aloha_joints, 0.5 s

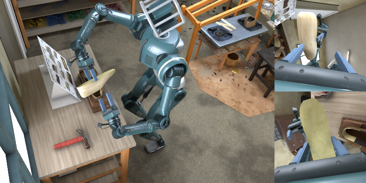R joints 117 11 -115 69 -22 63 20, 496 80 277, -17 63 -76, 26 -71 -65, 66. L joints 21 28 1 86 -37 80 0, 472 218 255, 7 -88 46, -31 42 85, 92. Torso joints 353. Base. Camera 763 1140 1476, -30 -57 -77, -91 40 7
[0.372, 0.492, 0.025, 1.502, -0.646, 1.403, 0.001, 0.84, 2.039, 0.194, -2.000, 1.210, -0.376, 1.091, 0.348, 0.60, 0.353, 0.000, 0.000, 0.000]

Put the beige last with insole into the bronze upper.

[0.651, 0.553, -0.076, 1.283, -0.733, 1.879, -0.297, 0.84, 2.071, 0.146, -2.031, 1.225, -0.503, 1.346, 0.072, 0.51, 0.353, 0.000, 0.000, 0.000]
